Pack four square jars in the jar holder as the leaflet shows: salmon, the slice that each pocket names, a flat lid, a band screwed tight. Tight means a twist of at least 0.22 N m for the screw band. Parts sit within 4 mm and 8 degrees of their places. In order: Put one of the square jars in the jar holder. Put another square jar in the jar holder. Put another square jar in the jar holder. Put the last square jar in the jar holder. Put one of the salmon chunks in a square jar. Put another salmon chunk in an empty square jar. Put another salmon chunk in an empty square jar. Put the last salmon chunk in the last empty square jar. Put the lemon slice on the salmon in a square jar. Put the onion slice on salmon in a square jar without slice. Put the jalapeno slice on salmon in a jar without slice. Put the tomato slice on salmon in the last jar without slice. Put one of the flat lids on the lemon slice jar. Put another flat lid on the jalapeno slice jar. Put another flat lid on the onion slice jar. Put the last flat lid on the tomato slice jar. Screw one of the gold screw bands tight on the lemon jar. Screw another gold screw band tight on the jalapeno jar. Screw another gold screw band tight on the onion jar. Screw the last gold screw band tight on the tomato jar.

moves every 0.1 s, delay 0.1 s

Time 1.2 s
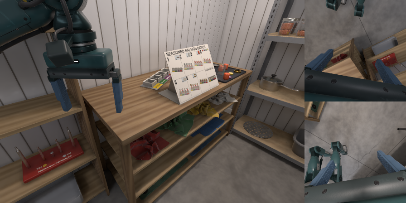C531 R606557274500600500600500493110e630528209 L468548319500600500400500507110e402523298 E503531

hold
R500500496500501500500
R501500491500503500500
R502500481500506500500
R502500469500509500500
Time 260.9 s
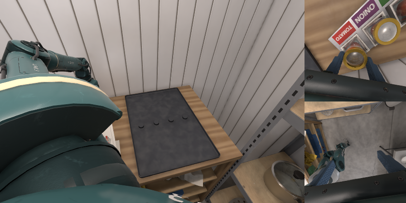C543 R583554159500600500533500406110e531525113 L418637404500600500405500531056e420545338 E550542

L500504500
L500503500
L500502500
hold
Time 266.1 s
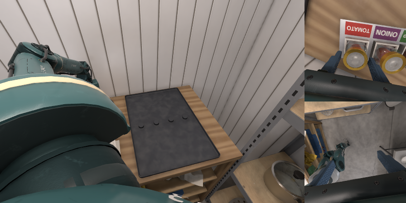C543 R583553159500600500533500406110e531525113 L418641404500600500418500443069e423547340 E550542

L500499500500452500500
L499500501500452500500
L499500501500455500500
L500500500500465500500
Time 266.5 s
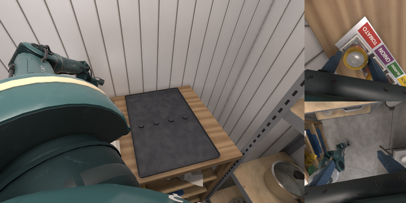C543 R583554159500600500533500406110e531525113 L418641404501600500476500403069e423547340 E550542

L500500500500477500477
L500500500500488500500
hold
hold
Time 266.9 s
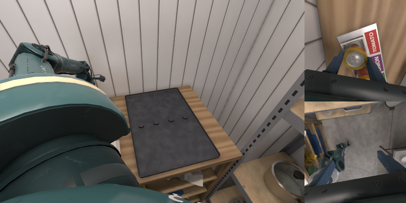C543 R583554159500600500533500406110e531525113 L418641404501600500507500400058e423547340 E550542

L500500500500502500500
L500500500500510500500
L500500500500521500500
L500500500500536500500
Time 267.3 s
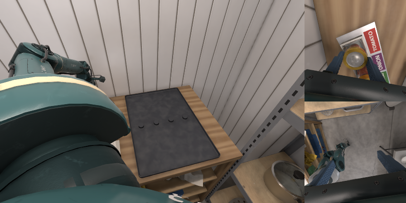C543 R583553159500600500533500406110e531525113 L418641404501600500496500400057e423547340 E550542

L500500500500548500500
L500500500500553500500
L500500500500551500500
L500500501500541500500
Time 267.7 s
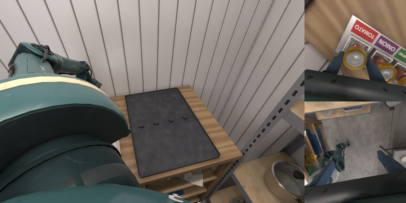C543 R583554159500600500533500406110e531525113 L418641404500600500432500427058e423547340 E550542

L501501500500530500500
L501501500500516500500
hold
hold
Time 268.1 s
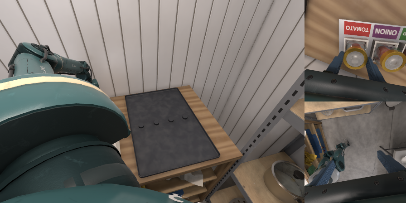C543 R583554159500600500533500406110e531525113 L418641404500600500412500453056e423547340 E550542

L501501500500504500514
L501501500500504500513
hold
hold
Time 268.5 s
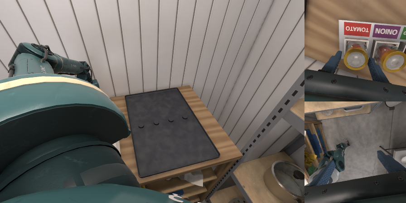C543 R583554159500600500533500406110e531525113 L418642404500600500410500455069e423547340 E550542

hold
hold
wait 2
L499499501
hold
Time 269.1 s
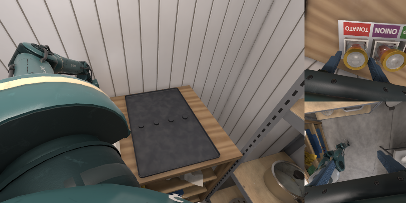C543 R583554159500600500533500406110e531525113 L418641404500600500410500456069e423547340 E550542

hold
hold
L500493500
L500483499
L501469497
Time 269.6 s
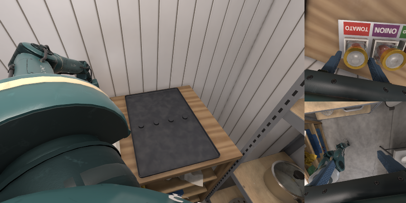C543 R583553159500600500533500406110e531525113 L418640404500600500410500456069e422547339 E550542

L502459495
L504455490e477481480
L507455484e476482475
L511460475e476482472
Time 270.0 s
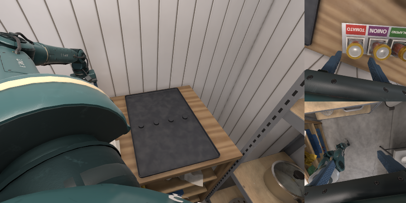C543 R583554159500600500533500406110e531525113 L419623402500600500410500457069e414538333 E550542

L514466468499500500516
L516476463
L517486462
L514494469
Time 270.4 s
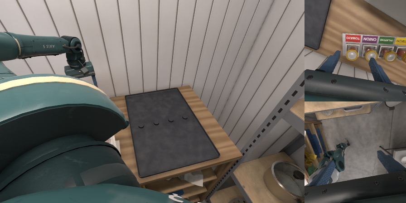C543 R583554159500600500533500406110e531525113 L425608389500600500410500457080e404530320 E550542

L509499480
L504501490
hold
hold
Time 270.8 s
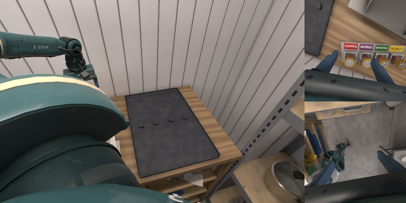C543 R583554159500600500533500406110e531525113 L429606379500600500410500457085e401526314 E550542

hold
hold
hold
hold
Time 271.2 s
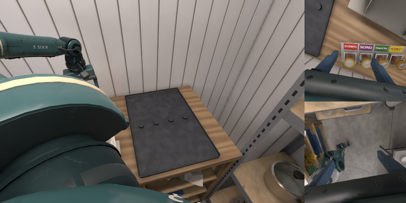C543 R583554159500600500533500406110e531525113 L429607379500600500410500457085e401526314 E550542

hold
hold
hold
hold
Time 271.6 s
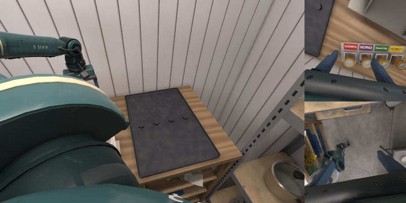C543 R583554159500600500533500406110e531525113 L429607379500600500410500457085e401526314 E550542

done
